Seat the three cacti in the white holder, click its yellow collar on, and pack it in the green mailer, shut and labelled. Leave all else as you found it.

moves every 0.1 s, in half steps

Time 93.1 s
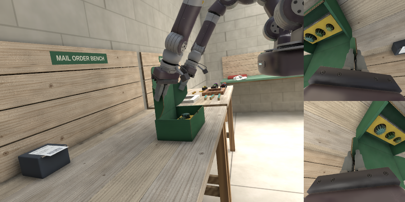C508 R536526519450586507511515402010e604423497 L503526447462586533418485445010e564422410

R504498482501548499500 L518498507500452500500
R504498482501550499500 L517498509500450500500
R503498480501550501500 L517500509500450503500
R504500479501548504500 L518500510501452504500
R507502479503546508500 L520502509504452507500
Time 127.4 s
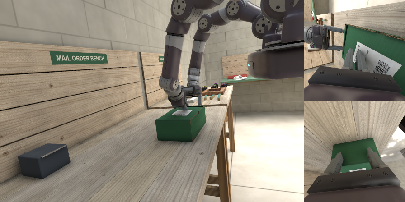C508 R547556511475585453589500454075e582446514 L537546489536562570472578444013e537449425

L516500524
L510500513
L504500504
hold
hold
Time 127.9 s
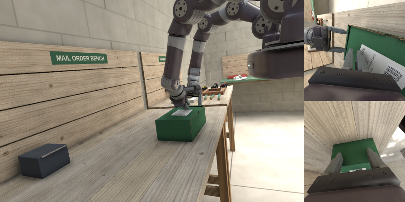C508 R547556511475585453589500454075e582446514 L538546492536562570472578444013e539449427

R506484506 L499482496
R511464517 L496462490
R511438520 L493446479
R513420518 L489438469
R520420531 L480438458
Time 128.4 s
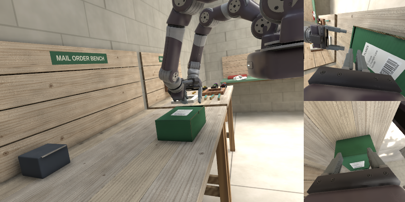C508 R550544516475585453589501454075e586437514 L537536489536562570472578444013e539440423

R527428550 L475438449
R532440567 L472438443
R538448578 L470440442
R539456576 L472444443
R538460569 L475446446
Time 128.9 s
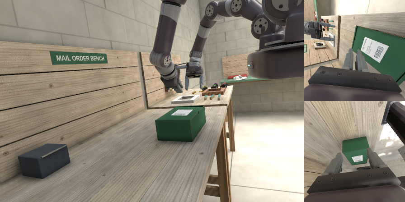C508 R558529534475585453589501454075e596430518 L529521474536562570472578445013e537426411

R530468552 L480456455
R520476534 L484470467
R510488516 L493484482
hold
R501500499 L500498497
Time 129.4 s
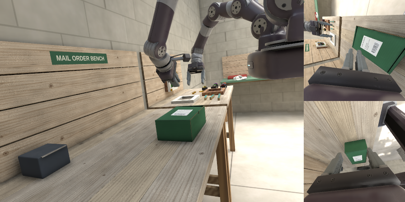C508 R563524542475585453589500454075e599431521 L526514468536562570472578444013e537421406

hold
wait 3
R501498496
hold
hold
L500498497500500500540
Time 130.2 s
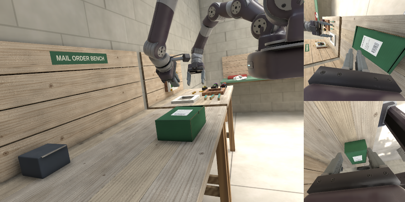C508 R563524542475585453589500454075e599431521 L526514468536562570472578444013e537421406

L500498497500500500540
L501498496501500501539
hold
L503498497500500500500
hold
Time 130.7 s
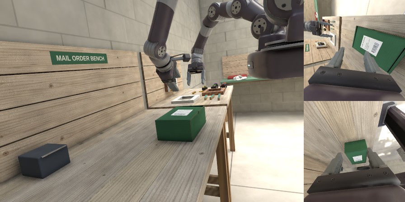C508 R563524542475585453589500454075e599431521 L526514468536562570472578445060e537421406

hold
L500500497
hold
hold
hold
hold
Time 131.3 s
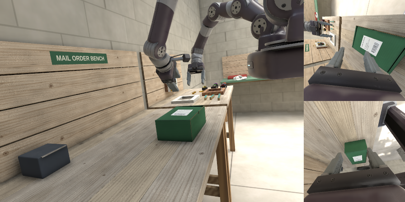C508 R563524542475585453589500454075e599431521 L526514468536562570472578445060e537421406

hold
hold
hold
hold
hold
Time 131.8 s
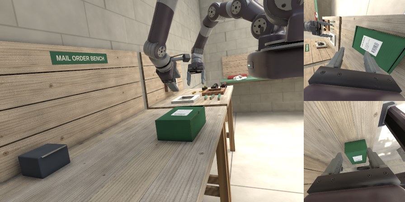C508 R563524542475585453589500454075e599431521 L526514468536562570472578445060e537421406

done
